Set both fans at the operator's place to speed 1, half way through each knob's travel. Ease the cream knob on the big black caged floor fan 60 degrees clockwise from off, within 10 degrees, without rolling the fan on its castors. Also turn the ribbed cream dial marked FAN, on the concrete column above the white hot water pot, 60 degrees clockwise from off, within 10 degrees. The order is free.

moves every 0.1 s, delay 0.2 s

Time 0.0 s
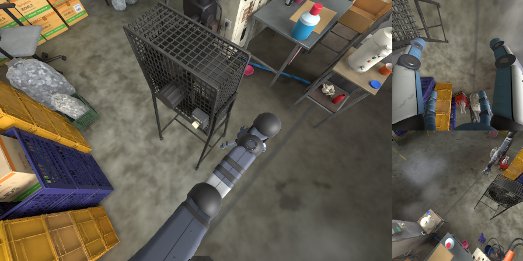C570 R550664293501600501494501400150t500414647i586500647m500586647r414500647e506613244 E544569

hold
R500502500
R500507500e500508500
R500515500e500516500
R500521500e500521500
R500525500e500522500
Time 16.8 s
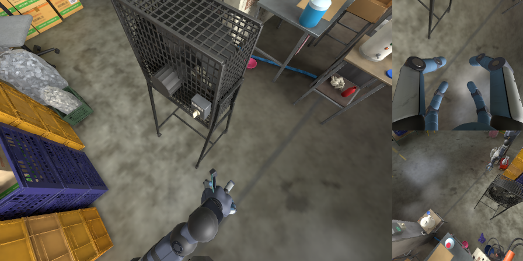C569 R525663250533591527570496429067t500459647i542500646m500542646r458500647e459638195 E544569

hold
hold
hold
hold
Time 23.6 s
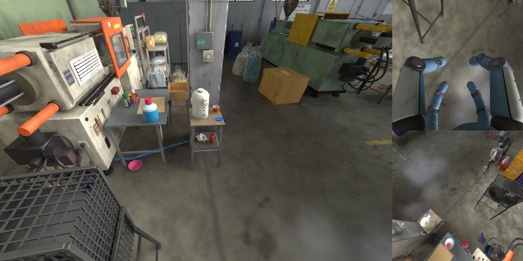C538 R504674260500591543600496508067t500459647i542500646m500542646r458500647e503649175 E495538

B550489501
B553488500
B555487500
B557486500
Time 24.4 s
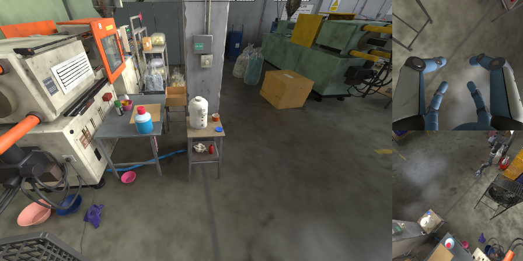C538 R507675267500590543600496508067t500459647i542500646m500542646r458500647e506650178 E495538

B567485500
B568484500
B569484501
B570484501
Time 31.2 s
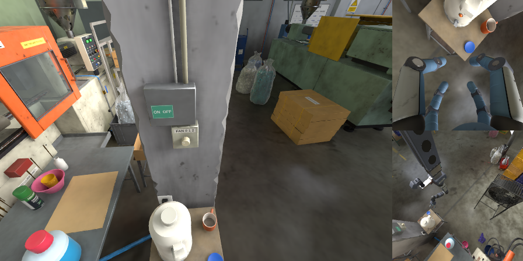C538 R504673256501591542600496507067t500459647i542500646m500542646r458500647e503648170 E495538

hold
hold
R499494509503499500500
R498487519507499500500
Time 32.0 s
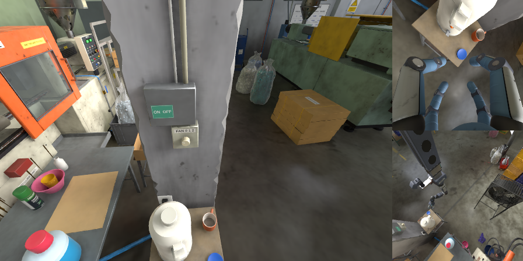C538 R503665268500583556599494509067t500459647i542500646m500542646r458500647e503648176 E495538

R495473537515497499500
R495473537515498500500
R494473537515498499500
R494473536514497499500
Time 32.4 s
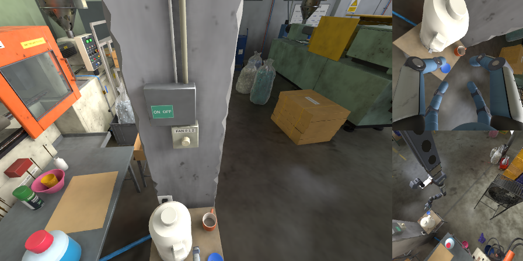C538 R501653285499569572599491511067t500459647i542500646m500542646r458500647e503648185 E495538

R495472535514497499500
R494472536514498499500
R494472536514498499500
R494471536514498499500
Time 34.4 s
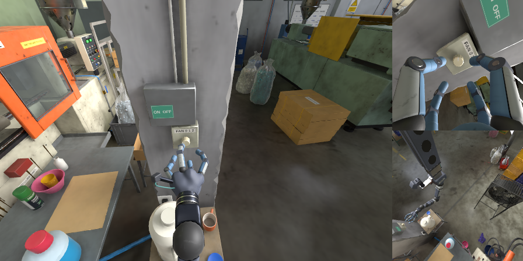C538 R492602345494500600596474506067t500459647i542500646m500542646r458500647e500635224 E495538

hold
hold
hold
hold
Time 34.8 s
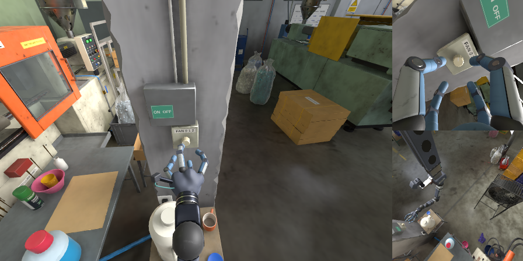C538 R492602345494500600596474506067t500459647i542500646m500542646r458500647e500635224 E495538

hold
hold
hold
hold
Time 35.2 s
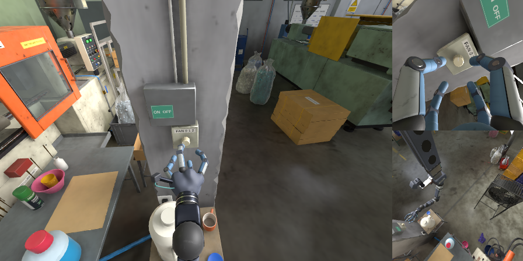C538 R492602345494500600596474506067t500459647i542500646m500542646r458500647e500635224 E495538

hold
hold
hold
hold
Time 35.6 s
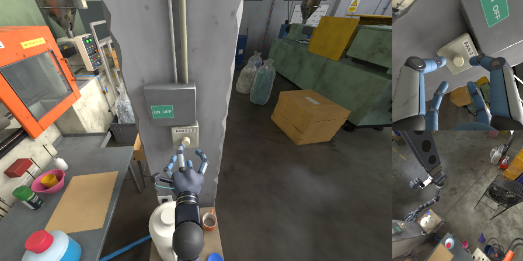C538 R492602345494500600596474506067t500459647i542500646m500542646r458500647e500635224 E495538

hold
hold
hold
hold
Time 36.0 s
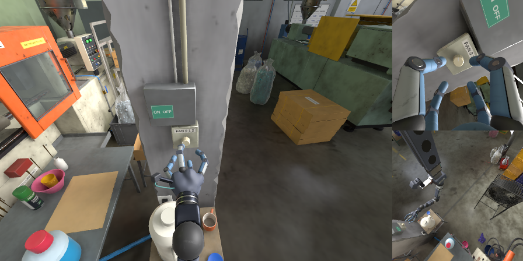C538 R492602345494500600596474506067t500459647i542500646m500542646r458500647e500635224 E495538

hold
hold
hold
hold
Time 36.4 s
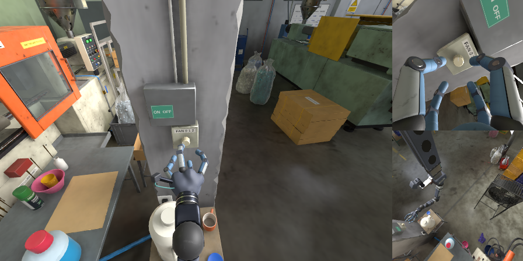C538 R492602345494500600596474506067t500459647i542500646m500542646r458500647e500635224 E495538

hold
hold
hold
hold
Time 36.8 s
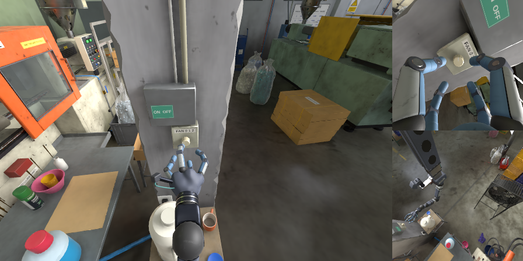C538 R492602345494500600596474506067t500459647i542500646m500542646r458500647e500635224 E495538

hold
hold
hold
hold
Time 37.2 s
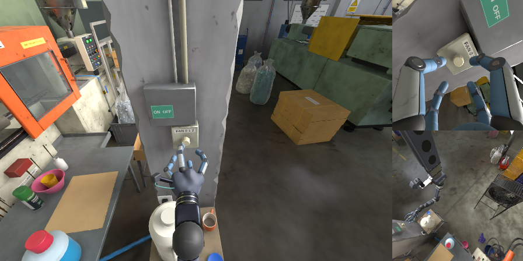C538 R492602345494500600596474506067t500459647i542500646m500542646r458500647e500635224 E495538

hold
hold
hold
hold
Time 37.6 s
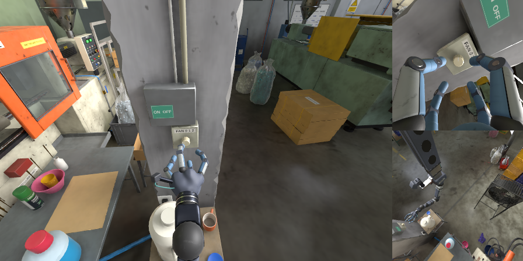C538 R492602345494500600596474506067t500459647i542500646m500542646r458500647e500635224 E495538

hold
hold
hold
hold
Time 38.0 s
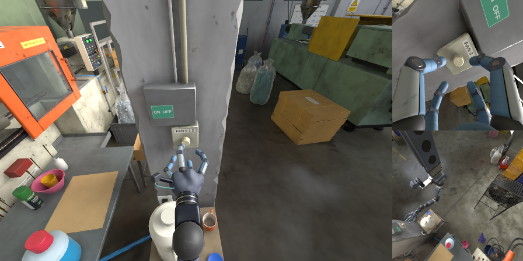C538 R492602345494500600596474506067t500459647i542500646m500542646r458500647e500635224 E495538

hold
hold
hold
R500500510t500502500i498500500m500498500r502500500
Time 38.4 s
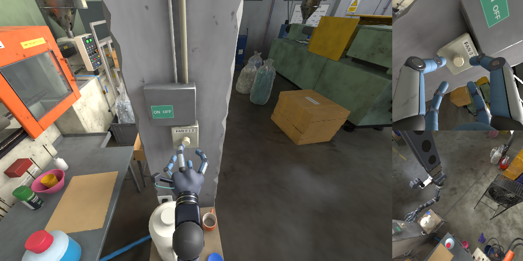C538 R492602345494500600596474506067t500459647i542500646m500542646r458500647e500635224 E495538

R500500520t500505500i495500500m500495500r505500500
R499499526501499499500r505500500
R499500527t500505500i495500500m500495500r505500500
R499500524500500500500t500505500i495500500m500495500r505500500
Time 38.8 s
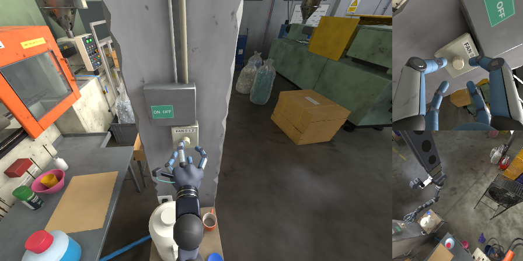C538 R491602352493500600596474506059t500463646i538500646m500538646r462500647e500631229 E495538

R499500518t500505500i495500500m500495500r505500500
R499500511t500505500i495500500m500495500r505500500
R500499507t500505500i495500500m500495500r505500500
Rt500505500i495500500m500495500r505500500
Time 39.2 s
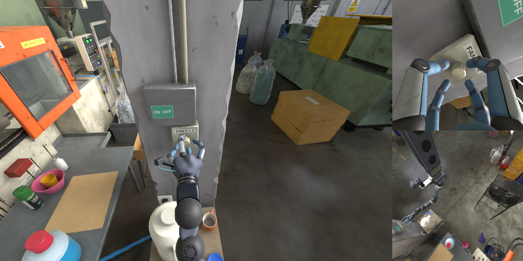C538 R491602361493500600596474506046t500469646i532500646m500532646r468500647e499626236 E495538

Rt500505500i495500500m500495500r505500500
Rt500505500i495500500m500495500r505500500
Rt500505500i495500500m500495500r505500500
Rt500505500i495500500m500495500r505500500
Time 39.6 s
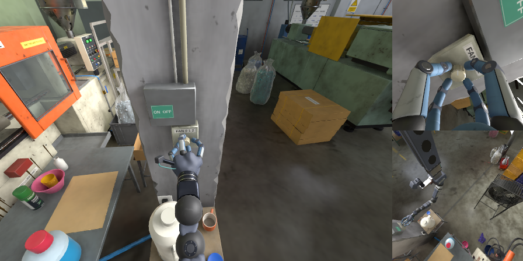C538 R491602361493500600596474506036t500475646i527500647m500527646r473500647e499626236 E495538

Rt500500501i495500500m500495500r505500500
Rt500499500i495500500m500495500r506500500
Ri500499500m500495500r506500500
Rt500504498i496500498m500497498r503500498
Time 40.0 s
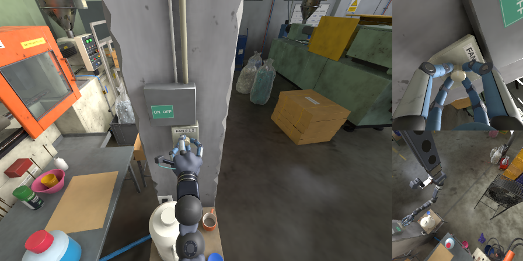C538 R491602361493500600596474506029t500476647i523500647m500522647r478500647e499626236 E495538

Rt500509497i489500495m500491496r510500495
Rt500512495i484500493m500487493r514500492
hold
Rr513500494
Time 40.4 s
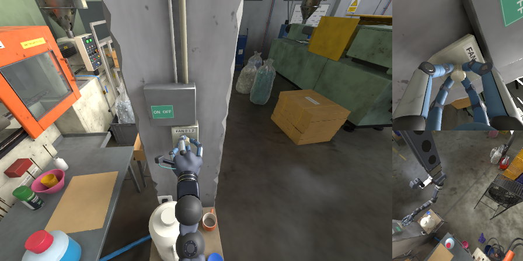C538 R491602361493500600596474506026t500478646i522500647m500521646r480500646e499626236 E495538

Rt500509496
hold
R500500500500500502500
R500500500499500508500
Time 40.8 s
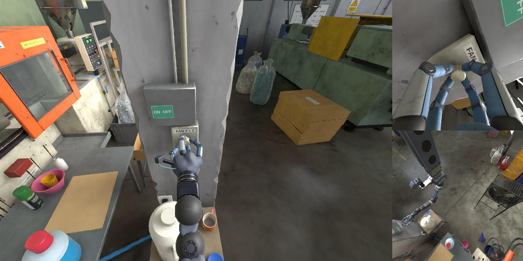C538 R491602361493500600596474506026t500478646i522500647m500520646r480500646e499626236 E495538

R500500500499500514500
R500500500498500520500
R500500500498500525500
R500500500498500527500
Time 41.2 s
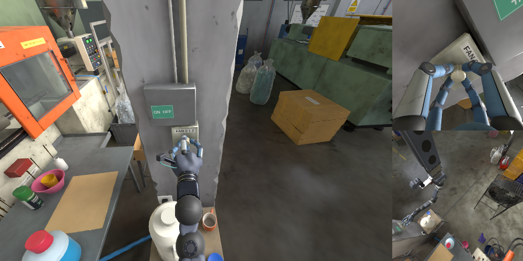C538 R491602361493500600600498507026t500478646i522500647m500520646r480500646e499626236 E495538

R501500500498500527500
R501500500498500527500
R501500500498500527500t500510496i485501494m499487494r513501494
R501500500498500527500t500512495i483501492m499485493r515501493
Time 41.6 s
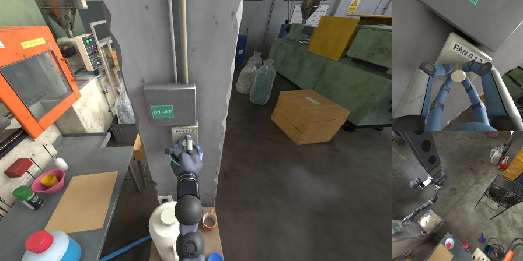C538 R491602361493500600594534507026t500478646i522500646m500520646r480500646e499626236 E495538

R501500500498500525500t500513494i482501491m499484492r517501492
R501500500498500521500t500514493i481501490m500482491r518501491
R501500500498500515500i481501491
R501500500499501507500
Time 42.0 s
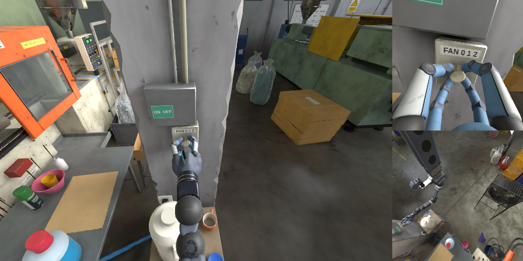C538 R491602361493500600575566506025t500479646i522500646m500520646r480500646e500626236 E495538

Rt500513494
R501500500500500500500
hold
hold
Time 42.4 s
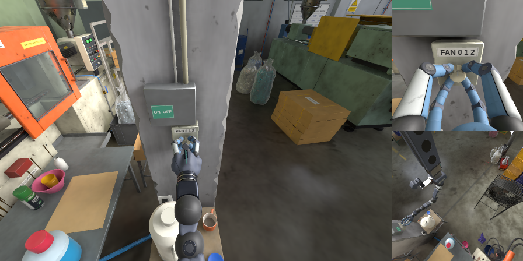C538 R491602361493500600570571505025t500479646i522500646m500520646r480500646e499626236 E495538

hold
hold
hold
hold
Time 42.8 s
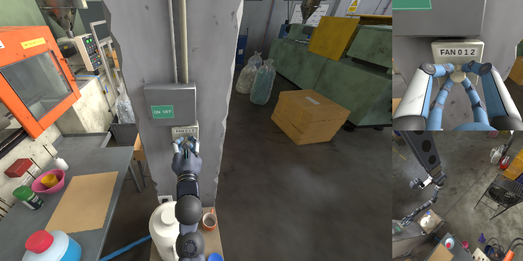C538 R491602361493500600570571505025t500479646i522500646m500520646r480500646e499626236 E495538

hold
hold
R502500499t500509496i487500495m500488495r512501495
R502500498t500502499i497500499m500497499r503500499
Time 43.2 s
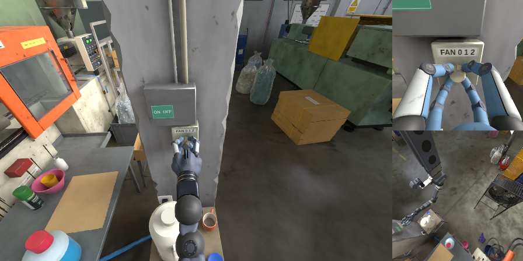C538 R491602361493500600570571505025t500479646i522500646m500520646r480500646e499626236 E495538

R502501496t500499500i501500500m500501500r499500500
R502501493
R502501486t500500499i501500499m500501499r500500499
R502500479t500500499r500500499
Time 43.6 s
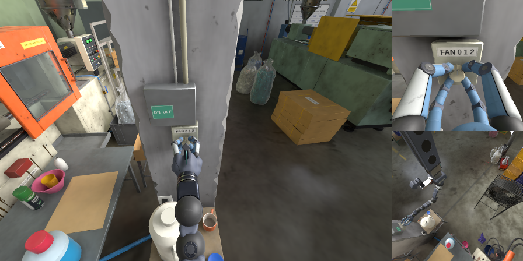C538 R491602359493500600570571505029t500476647i523500647m499521646r477500647e500627235 E495538

R502500470t500497499i504500500m500504500r498500499
R502500464t500493500i507500500m500508500r492500500
R503501461t500490501i510500501m501511501r489500501
R503500461t500489501i512500501m501513501r487500501
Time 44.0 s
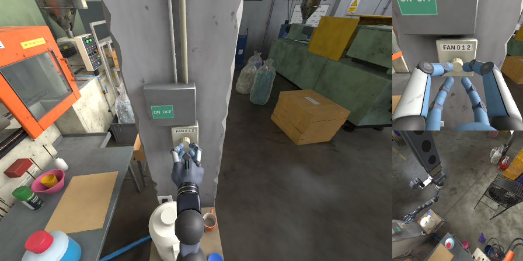C538 R492602347493500600570571505035t500473646i526500646m499525646r476500646e500634226 E495538

R503500465t500488500i512500500m500513500r487500500
R502500473t500488500i513500500m500513500r487500500
R501500486t500489500i512500500m500512500r488500500
R500500496t500490500i511500500m500511500r489500500
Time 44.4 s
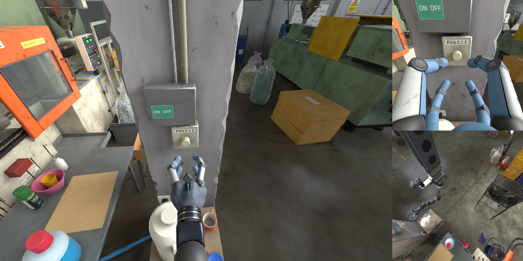C538 R493602332493500600570571505064t500459647i540500647m500540646r461500647e501640215 E495538

Rr492500500
hold
hold
hold
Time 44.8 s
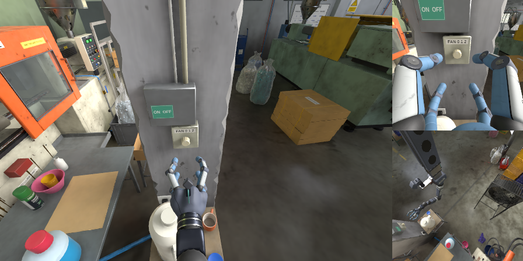C538 R493602331493500600570571505084t500450647i550500647m500550646r450500647e501641214 E495538

hold
hold
hold
hold
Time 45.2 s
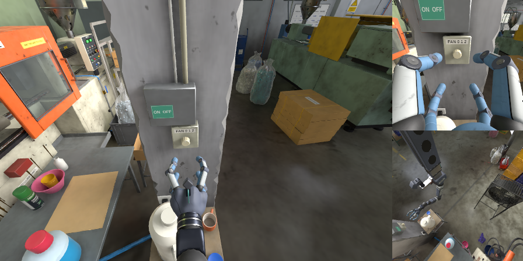C538 R493602331493500600570571505085t500449647i550500647m500550646r449500647e501641214 E495538

hold
hold
hold
hold
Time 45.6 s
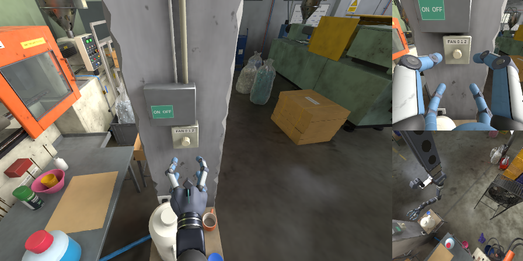C538 R493602331493500600570571505085t500449647i550500647m500550646r449500647e501641214 E495538

hold
hold
hold
hold
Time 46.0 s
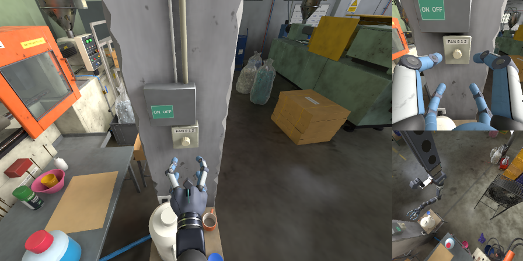C538 R493602331493500600570571505085t500449647i550500647m500550646r449500647e501641214 E495538

hold
hold
hold
hold
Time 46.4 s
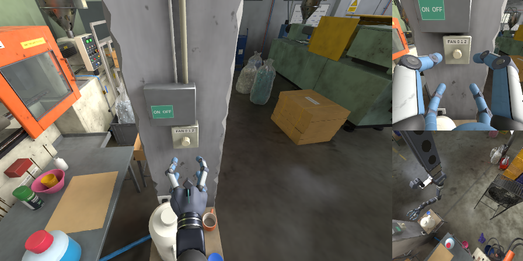C538 R493602331493500600570571505085t500449647i550500647m500550646r449500647e501641214 E495538

hold
hold
hold
hold
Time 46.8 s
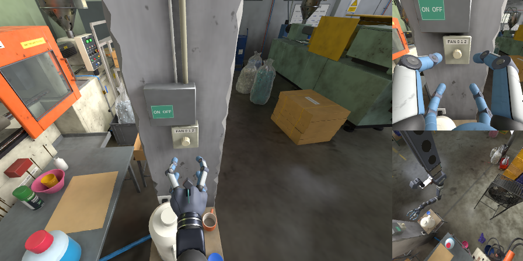C538 R493602331493500600570571505085t500449647i550500647m500550646r449500647e501641214 E495538

hold
hold
hold
hold
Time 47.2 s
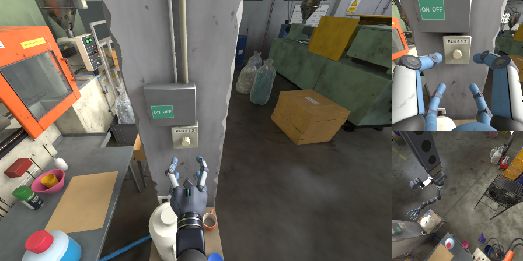C538 R493602331493500600570571505085t500449647i550500647m500550646r449500647e501641214 E495538

done
